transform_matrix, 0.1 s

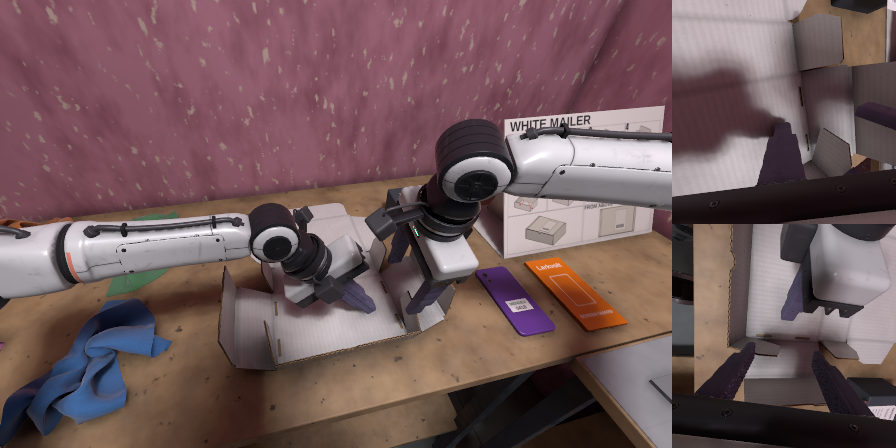R 437 -156 95, 22 2 -97, 97 10 22, 82. L 449 -100 17, 7 -56 -83, 9 -82 56, 0. Base. Head -6 40. Camera 152 -8 473, 76 -8 -65, -11 -99 0
right matrix: -0.107 0.969 0.223 0.437 0.994 0.104 0.024 -0.156 0.000 0.224 -0.975 0.095; gripper: 0.082
left matrix: 0.994 0.085 0.074 0.449 0.112 -0.822 -0.558 -0.100 0.013 0.563 -0.826 0.017; gripper: 0.000
base: 0.000 0.000 0.000
head: -0.108 0.704

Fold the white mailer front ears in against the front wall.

right matrix: -0.107 0.948 0.300 0.458 0.994 0.102 0.033 -0.154 0.001 0.301 -0.953 0.088
left matrix: 0.995 0.091 0.050 0.448 0.103 -0.839 -0.535 -0.098 -0.006 0.537 -0.843 0.008; gripper: 0.011
head: -0.110 0.704
